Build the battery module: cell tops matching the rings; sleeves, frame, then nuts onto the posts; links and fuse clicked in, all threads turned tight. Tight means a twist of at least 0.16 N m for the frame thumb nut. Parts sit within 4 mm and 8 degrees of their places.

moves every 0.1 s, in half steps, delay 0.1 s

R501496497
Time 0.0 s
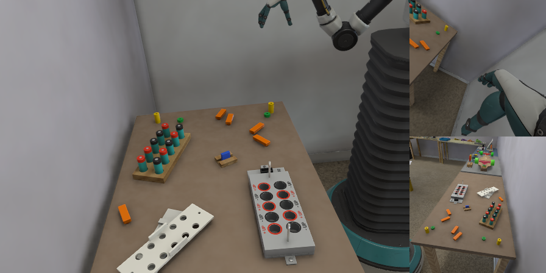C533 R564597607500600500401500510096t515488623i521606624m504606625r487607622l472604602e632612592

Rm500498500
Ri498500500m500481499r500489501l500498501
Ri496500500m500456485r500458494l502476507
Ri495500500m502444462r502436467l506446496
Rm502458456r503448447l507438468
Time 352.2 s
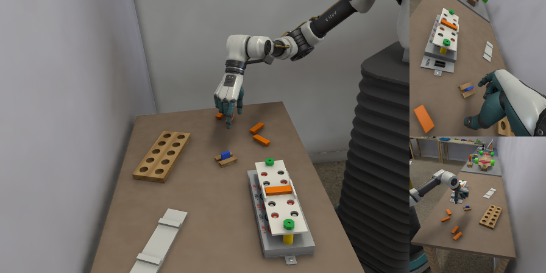C533 R509632483500600500453500412052t515501624i515593626m506543574r490541566l479539559e578603556

B496505432
B496504440
B497503448
B497503458
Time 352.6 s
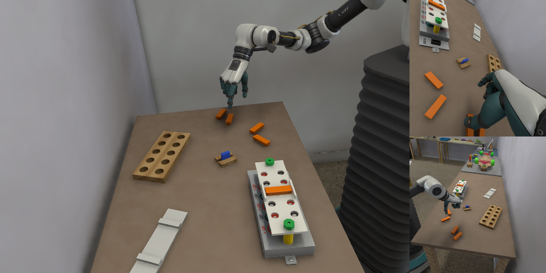C533 R515632512500600500437500423052t515501624i515593626m506543574r490541566l479539559e596603570

B498502468
B498501480
B499500490
hold
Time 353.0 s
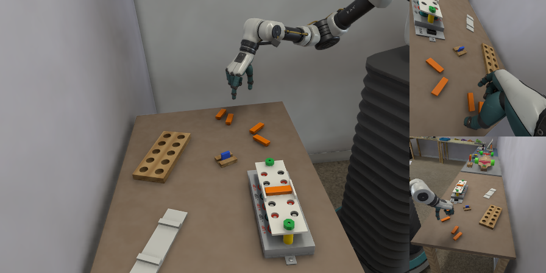C533 R520632526500600500429500429052t515501624i515593626m506543574r490541566l479539559e607603575

hold
hold
hold
hold
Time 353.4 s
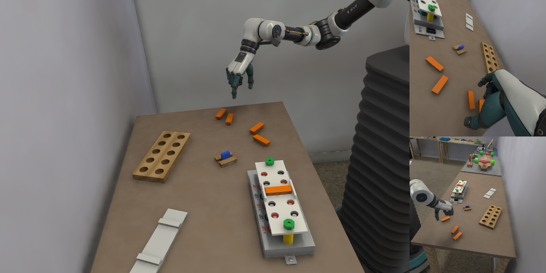C533 R520632527500600500429500430052t515501624i515593626m506543574r490541566l479539559e607603576

R494502502500496500500
R483512507500492500500
R465526515500484500500
R450540522500478500500
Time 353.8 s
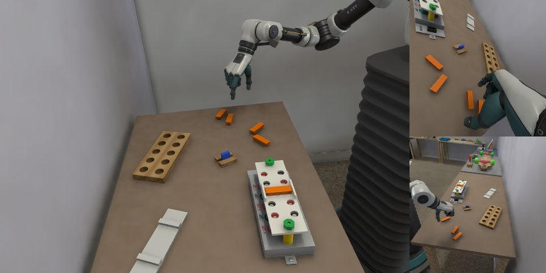C533 R518634528500600500431500427052t515501624i515593626m506543574r490541566l479539559e606603575

R436550529500472500500
R433554532500470500500
R438554528501470502500
R447552523501474502500
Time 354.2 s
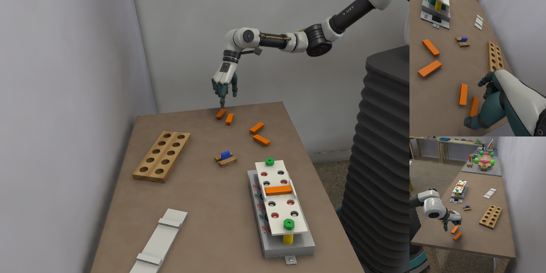C533 R505644534501600500446500416052t515501624i515593626m506543574r490541566l479539559e596604565

R465542515501482502500
R484528509
R497512505503496501500
R503502501
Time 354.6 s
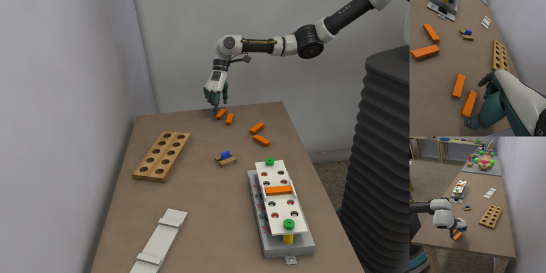C533 R498652537500600500456500410052t515501624i515593626m506543574r490541566l479539559e586602555

hold
hold
hold
R502506499
R503516501499498503500
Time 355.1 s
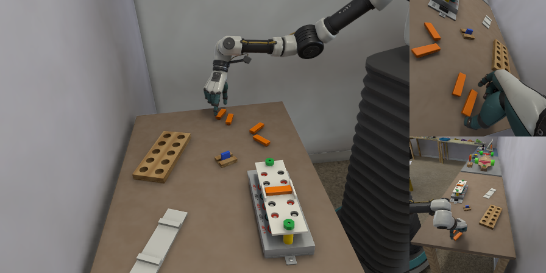C533 R498653537500600500456500410052t515501624i515593626m506543574r490541566l479539559e586601554

R504522501
R504520501
R504512499
R502502499
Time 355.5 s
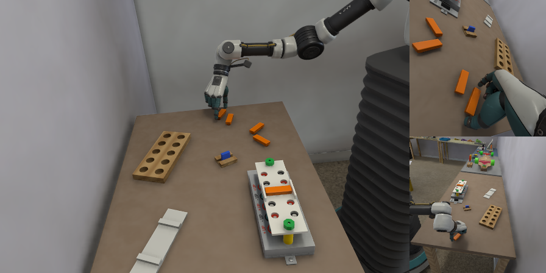C533 R499658538499600500457499410052t515501624i515593626m506543574r490541566l479539559e586602553

hold
Rt500506500i500496500
hold
Ri500496500
Rt500505500i500496500
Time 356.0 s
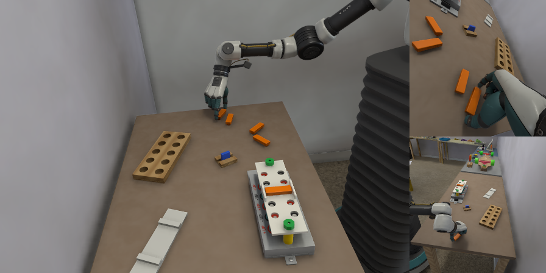C533 R498658538499600500457499410046t515505624i515590626m506543574r490541566l479539559e585602553

Rt500505500i500496500
Rt500505500i500496500
Rt500501500i500499500
Rt500507500i500493500m500500499r500500499l500500499
Rt501513499i501486499m500500497r500500497l500500497
Rt501518499i501482499l501500497
Rm500500497r500500497
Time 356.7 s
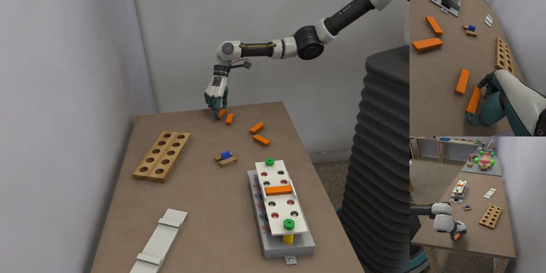C533 R498658538499600500457499410039t515510624i515585625m506543573r490541565l479539558e585602553

Rt501519498i501482498m500500497r500500497l501501497
Rm500500497
R502498499m500500497r500500497
Rm500500497r500500497l500500498
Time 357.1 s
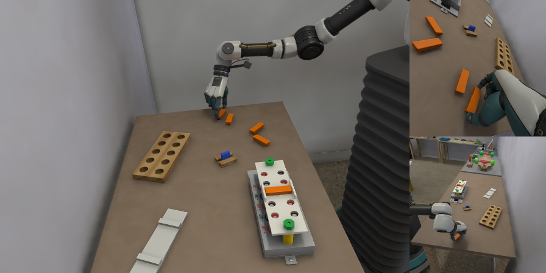C533 R498658538499600500457499410038t515511625i515585625m506543569r490541561l479540555e585602553

hold
R503490497500502500500m500500497r499501497l500500498
R504478492500504500500
R500466479500512500500
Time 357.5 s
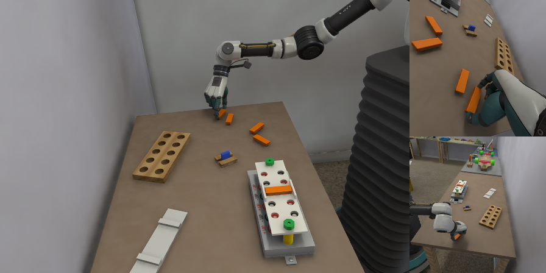C533 R498658537499600500457500410038t515511625i515585625m506543566r490541558l479540553e585602553

R496456461500522500500t500518498i502482499m500501498r500501499l500501499
R495454445500532500500
R494454437500538500500
R494458435500540500500m500501499r500501499l500501500
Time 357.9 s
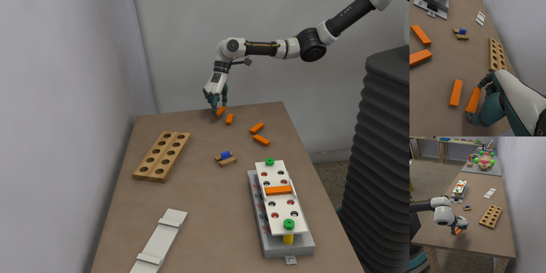C533 R497651531500600500445500416039t515511625i515585625m506544563r490542557l479541551e588605552

R492460435500540500500
R492462435500540500500
R492462435500540500500
R491460433500540500500
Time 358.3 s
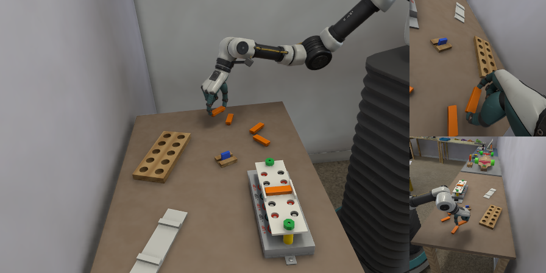C533 R495643519500600500425500434039t514511625i515585625m506545562r490543556l478542551e590610544

R491458433500540500500
R492462435500538500500
R493462439500538500500
R494470449502532499500
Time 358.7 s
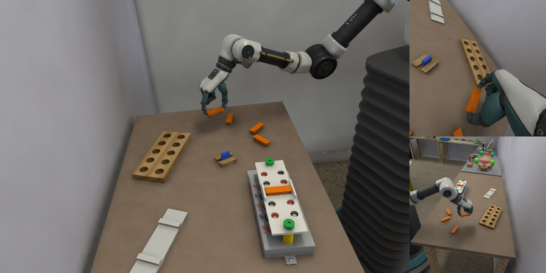C533 R493636506500600499410500457039t514511625i515585625m506545562r490543556l478542551e589612529

R497476463503522501500
R500486479501512502500
hold
Rt502518498
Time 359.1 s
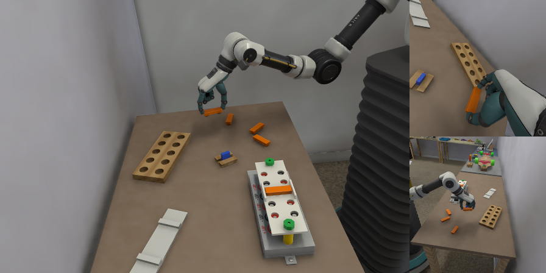C533 R492632498500600500404500472039t514511625i515585625m506545562r490543556l478542551e589612518

hold
hold
hold
B497506504
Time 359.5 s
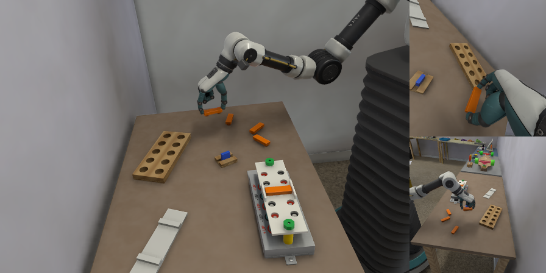C533 R492632498499600500404499473039t515511625i515585625m506545562r490543556l478542551e589612518

B491515510
B485526517
B479535522
B475541527
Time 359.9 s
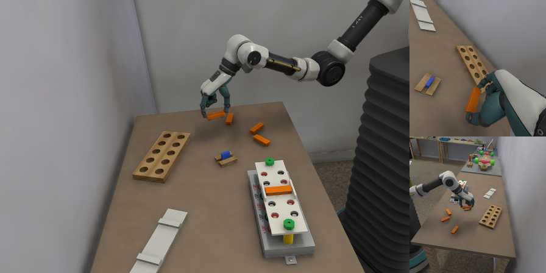C533 R496633491500600499405500470039t515511625i515585625m506545562r490543556l478542551e593612512

B472545530
B472546531
B473545529
B476540527
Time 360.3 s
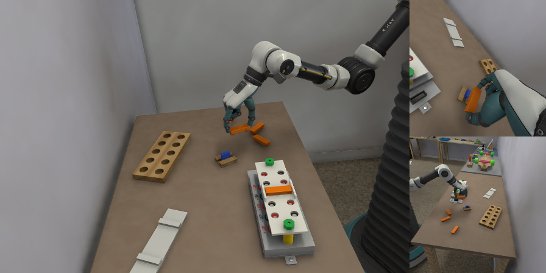C533 R514632463499600500407499462039t515511625i515585625m506545562r490543556l478542551e608612493

B480533523
B485524517
B492514509
hold
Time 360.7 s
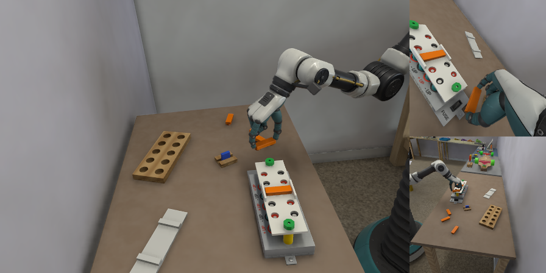C533 R530632443499600500410499456039t515511625i515585625m506545562r490543556l478542551e621611480

hold
hold
hold
hold
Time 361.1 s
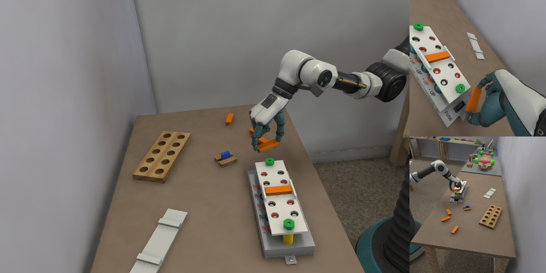C533 R530633442500600499410500456039t515511625i515585625m506545562r490543556l478542551e622611479

hold
hold
hold
hold
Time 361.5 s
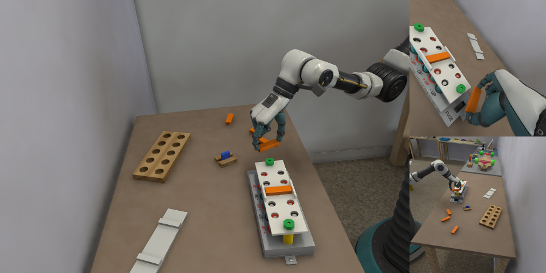C533 R531632442499600500410499456039t515511625i515585625m506545562r490543556l478542551e622612479

hold
hold
R503494491500504500500
R505494482500510500500
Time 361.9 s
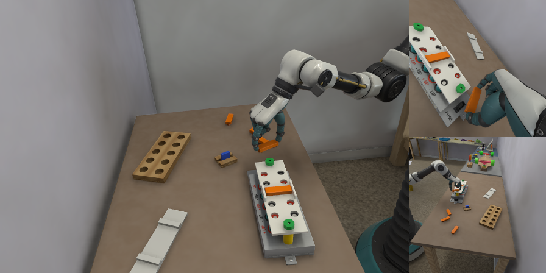C533 R530632442500600500410499456039t515511625i515585625m506545562r490543556l478542551e622612479

R504494465500522500500
R504494453500530500500
R505494437500536500500
R505494436503538501500
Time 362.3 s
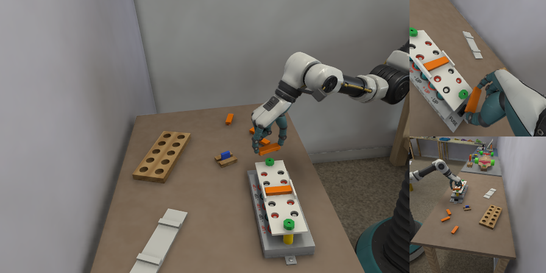C533 R530632436500600499405500467039t515511625i515585625m506545562r490543556l478542551e623610471

R506498439503536501500
R504504448500532500500
R506512465500522500500
R504516480500514500500
